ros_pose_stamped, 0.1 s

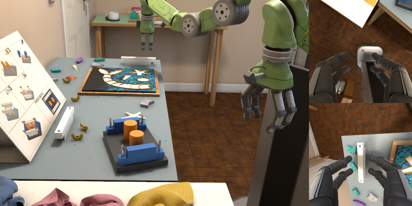R 127 -759 112, -17 -28 -94, 49 81 -33, 39, tips 18 -28 147, 18 27 147, -18 27 146, -18 -28 146. L 347 172 157, 0 0 -100, 0 -100 0, 51, tips 18 34 147, 18 -34 147, -18 -34 147, -18 34 147. Base. Camera 951 615 500, -49 -77 -40, -85 53 3
right_pose: {position: {x: 0.1272, y: -0.7589, z: 0.1116}, orientation: {x: -0.265, y: -0.950, z: 0.159, w: 0.047}}
right_gripper: {position: 0.0388}
right_thumb: {thumb_x: 0.0181, thumb_y: -0.0276, thumb_z: 0.1469}
right_index: {index_x: 0.0184, index_y: 0.0272, index_z: 0.1468}
right_middle: {middle_x: -0.0184, middle_y: 0.0273, middle_z: 0.1463}
right_ring: {ring_x: -0.0184, ring_y: -0.0278, ring_z: 0.1463}
left_pose: {position: {x: 0.3473, y: 0.1719, z: 0.1565}, orientation: {x: 1.000, y: 0.000, z: -0.001, w: 0.000}}
left_gripper: {position: 0.0515}
left_thumb: {thumb_x: 0.0184, thumb_y: 0.0338, thumb_z: 0.1468}
left_index: {index_x: 0.0184, index_y: -0.0337, index_z: 0.1467}
left_middle: {middle_x: -0.0184, middle_y: -0.0337, middle_z: 0.1467}
left_ring: {ring_x: -0.0184, ring_y: 0.0337, ring_z: 0.1467}
base: {forward: 0.0000, left: 0.0000, turn_left: 0.000}

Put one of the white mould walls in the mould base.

right_pose: {position: {x: 0.1126, y: -0.7774, z: 0.1017}, orientation: {x: -0.264, y: -0.949, z: 0.165, w: 0.046}}
right_gripper: {position: 0.0383}
right_thumb: {thumb_x: 0.0181, thumb_y: -0.0277, thumb_z: 0.1470}
right_index: {index_x: 0.0184, index_y: 0.0272, index_z: 0.1469}
right_middle: {middle_x: -0.0184, middle_y: 0.0269, middle_z: 0.1464}
right_ring: {ring_x: -0.0184, ring_y: -0.0276, ring_z: 0.1464}
left_pose: {position: {x: 0.3471, y: 0.1720, z: 0.1566}, orientation: {x: 1.000, y: 0.000, z: 0.000, w: 0.000}}
left_gripper: {position: 0.0517}
left_thumb: {thumb_x: 0.0184, thumb_y: 0.0341, thumb_z: 0.1469}
left_index: {index_x: 0.0184, index_y: -0.0338, index_z: 0.1471}
left_middle: {middle_x: -0.0184, middle_y: -0.0338, middle_z: 0.1471}
left_ring: {ring_x: -0.0184, ring_y: 0.0338, ring_z: 0.1471}
base: {forward: 0.0001, left: 0.0002, turn_left: 0.000}
